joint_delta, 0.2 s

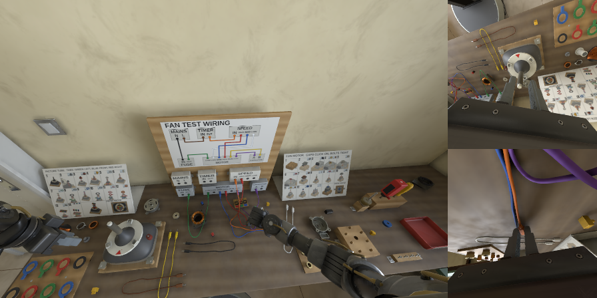R joints 17 20 -52 78 -6 -96 134, 429 -296 22, 7 -57 -82, 99 11 0, 11. L joints 110 89 -114 138 -76 -7 110, 326 450 351, 17 -10 -98, 47 88 -1, 28. Torso joints 921. Base. Camera 133 -5 864, 74 -6 -67, -7 -100 0

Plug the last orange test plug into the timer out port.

R477542491613507484510489 L501502501502499500500500 B500500500
